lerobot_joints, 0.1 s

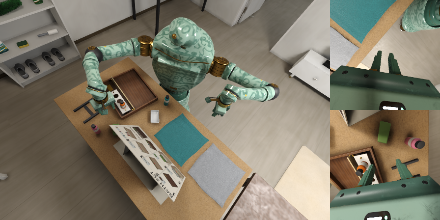R joints 114 51 -82 90 142 -130 35, 573 -309 941, 0 0 -100, 79 -61 0, 60. L joints 125 69 -85 131 157 -129 20, 399 284 958, -1 0 -100, -100 1 1, 20. Torso joints 173. Base. Camera 891 41 1745, -47 -4 -88, -28 96 10
{"right_j1.pos": 114.3, "right_j2.pos": 51.0, "right_j3.pos": -82.4, "right_j4.pos": 90.0, "right_j5.pos": 142.0, "right_j6.pos": -130.3, "right_j7.pos": 34.5, "right_grip.pos": 55, "left_j1.pos": 125.4, "left_j2.pos": 69.1, "left_j3.pos": -84.7, "left_j4.pos": 131.1, "left_j5.pos": 156.6, "left_j6.pos": -128.9, "left_j7.pos": 20.4, "left_grip.pos": 18, "t1.pos": 172.8, "forward.pos": 0.0, "left.pos": 0.0, "turn_left.pos": 0.0}

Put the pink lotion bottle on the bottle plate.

{"right_j1.pos": 111.6, "right_j2.pos": 45.4, "right_j3.pos": -79.9, "right_j4.pos": 74.9, "right_j5.pos": 136.9, "right_j6.pos": -130.8, "right_j7.pos": 24.7, "right_grip.pos": 55, "left_j1.pos": 125.4, "left_j2.pos": 69.2, "left_j3.pos": -84.7, "left_j4.pos": 131.0, "left_j5.pos": 156.6, "left_j6.pos": -128.9, "left_j7.pos": 20.3, "left_grip.pos": 18, "t1.pos": 172.8, "forward.pos": 0.0, "left.pos": 0.2, "turn_left.pos": 0.0}
